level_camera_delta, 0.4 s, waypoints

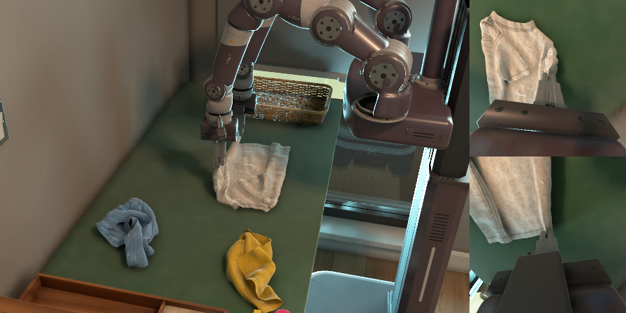R 33 901 1600, -1 100 0, -99 -1 14, 2. L -22 865 1372, 3 100 -1, -99 3 11, 3. Base. Camera 1744, 1 53 85, 100 -2 0

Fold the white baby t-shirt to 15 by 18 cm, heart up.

R522496496503501511501 L541494493502501508501 B500500500
